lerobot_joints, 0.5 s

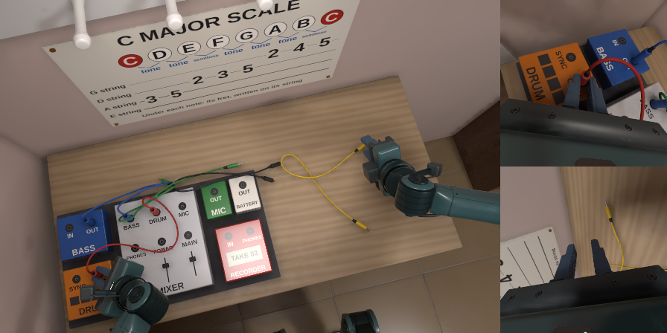R joints 97 42 -102 107 -131 66 -20, 583 -161 133, 70 1 -71, -70 -13 -70, 26. L joints 104 77 -123 117 -144 82 -71, 449 486 78, 41 62 -67, 84 -55 1, 13. Torso joints 386. Base. Camera 347 155 1039, 27 -5 -96, -23 -97 -1
{"right_j1.pos": 96.8, "right_j2.pos": 41.7, "right_j3.pos": -102.3, "right_j4.pos": 107.0, "right_j5.pos": -131.3, "right_j6.pos": 65.7, "right_j7.pos": -19.5, "right_grip.pos": 23, "left_j1.pos": 104.5, "left_j2.pos": 77.4, "left_j3.pos": -123.1, "left_j4.pos": 117.5, "left_j5.pos": -144.0, "left_j6.pos": 82.4, "left_j7.pos": -71.2, "left_grip.pos": 11, "t1.pos": 386.0, "forward.pos": 0.0, "left.pos": 0.0, "turn_left.pos": 0.0}

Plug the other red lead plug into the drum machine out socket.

{"right_j1.pos": 96.9, "right_j2.pos": 41.5, "right_j3.pos": -102.2, "right_j4.pos": 106.9, "right_j5.pos": -131.0, "right_j6.pos": 65.7, "right_j7.pos": -19.7, "right_grip.pos": 23, "left_j1.pos": 104.2, "left_j2.pos": 77.8, "left_j3.pos": -123.1, "left_j4.pos": 117.5, "left_j5.pos": -143.2, "left_j6.pos": 81.4, "left_j7.pos": -71.7, "left_grip.pos": 0, "t1.pos": 384.9, "forward.pos": 0.0, "left.pos": -0.1, "turn_left.pos": 0.0}
